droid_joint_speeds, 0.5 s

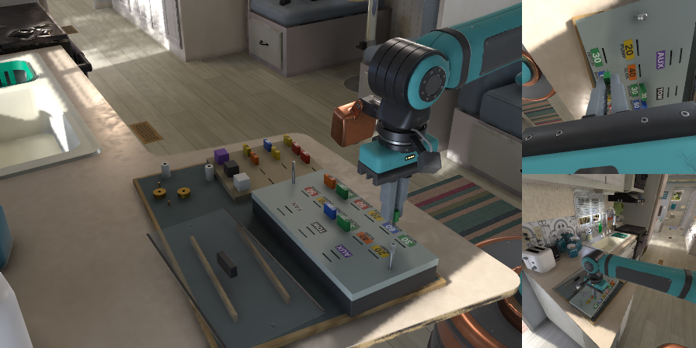R joints 13 5 89 0 87 96, 688 -147 107, -1 0 -100, 94 -33 0, 7. Camera 1342 208 608, -61 -60 -51, -69 73 -3

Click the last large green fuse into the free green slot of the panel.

[-0.04, 0.00, 0.05, -0.01, -0.06, 0.02, 1.00]
